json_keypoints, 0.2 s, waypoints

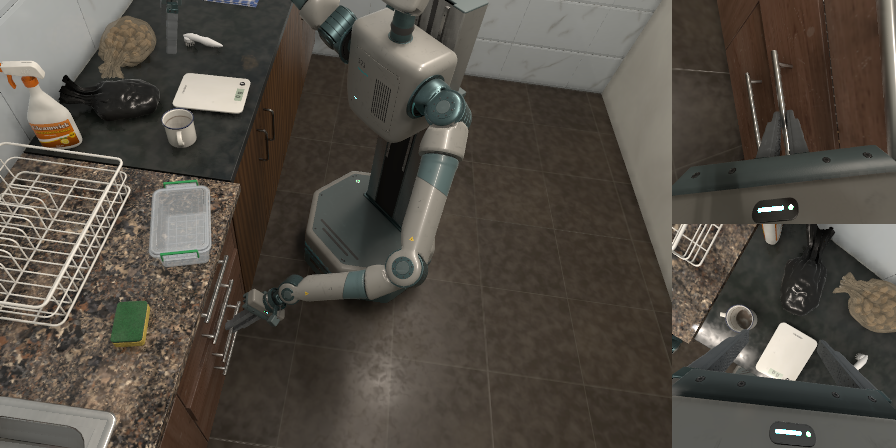R 564 -384 655, 19 -7 -98, -34 -94 0, 128. L 773 177 30, 67 -31 -67, 49 -49 72, 12. Camera 976 794 1424, -41 -43 -80, -79 61 7
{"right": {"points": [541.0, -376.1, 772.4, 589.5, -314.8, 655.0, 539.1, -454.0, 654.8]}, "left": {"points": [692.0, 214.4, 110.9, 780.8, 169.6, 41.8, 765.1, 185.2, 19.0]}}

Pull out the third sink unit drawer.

{"right": {"points": [539.4, -373.0, 773.8, 588.0, -311.8, 656.4, 538.0, -451.0, 656.4]}, "left": {"points": [649.8, 259.2, 113.3, 734.0, 218.0, 37.8, 723.9, 228.0, 23.7]}}
